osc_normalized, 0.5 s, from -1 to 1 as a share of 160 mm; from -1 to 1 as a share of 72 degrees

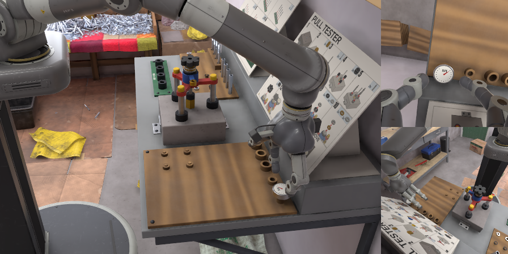R 627 -452 81, -1 3 -100, 0 100 3, 55, tips 0 -41 176, 30 125 157, 0 38 178, -30 124 157. Camera 220 -1124 716, 22 81 -55, 97 -26 0

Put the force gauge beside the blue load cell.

[0.002, -0.001, -0.015, -0.001, -0.003, 0.005, 0.28, 0.000, 0.000, 0.000, 0.000, 0.000, 0.000, 0.000, 0.000, 0.000, 0.000, 0.000, 0.000]
